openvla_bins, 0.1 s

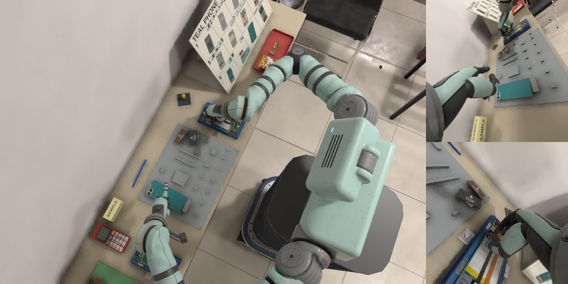R 5 -83 1317, 0 30 96, -90 -41 12, 0, tips 15 31 90, 16 48 92, 5 37 62. L -152 214 1129, 0 29 96, 8 95 -29, 0, tips 26 -68 76, 22 -117 86, 5 -34 53. Base. Camera 1257, 0 -29 -96

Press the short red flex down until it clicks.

128 128 128 128 128 128 0 128 128 128 128 128 128 128 128 128 128 128 128 128 128 128 0 128 128 128 128 128 128 128 128 128 128 128 128
